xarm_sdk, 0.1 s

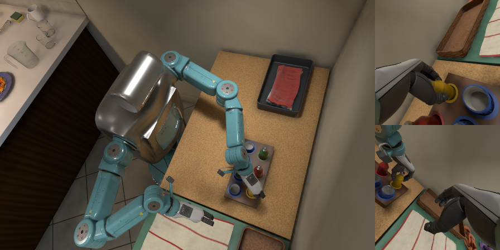R 488 -311 1012, 17 1 -98, 98 6 17, 60, tips 15 9 125, 21 84 125, 4 84 125. L 622 -121 882, 3 -1 -100, -89 45 -3, 32, tips 15 -21 125, 21 -67 125, 4 -69 125. Base. Camera 667 -333 1984, -36 31 -88, 88 43 -21
right.set_servo_cartesian([488.2, -311.0, 1012.4, 169.9, 0.3, 93.2])
right.set_gripper_position(531)
right.move_thumb(15.3, 9.3, 124.7)
right.move_index(21.4, 84.1, 125.5)
right.move_middle(3.9, 84.3, 125.5)
left.set_servo_cartesian([622.1, -120.5, 881.8, -178.4, 0.1, -116.8])
left.set_gripper_position(280)
left.move_thumb(14.8, -21.4, 124.5)
left.move_index(20.8, -67.4, 125.2)
left.move_middle(3.8, -68.6, 125.3)
base.move(0.0, 0.0, 0.0)

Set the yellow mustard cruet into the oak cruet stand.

right.set_servo_cartesian([488.1, -310.9, 1012.5, 169.9, 0.3, 93.2])
right.set_gripper_position(529)
right.move_thumb(15.4, 9.3, 124.7)
right.move_index(21.3, 84.3, 125.5)
right.move_middle(4.0, 83.9, 125.5)
left.set_servo_cartesian([621.7, -121.5, 877.8, -178.4, 0.1, -116.8])
left.set_gripper_position(152)
left.move_thumb(15.3, -36.1, 121.6)
left.move_index(20.4, -59.7, 123.3)
left.move_middle(4.1, -62.7, 123.5)
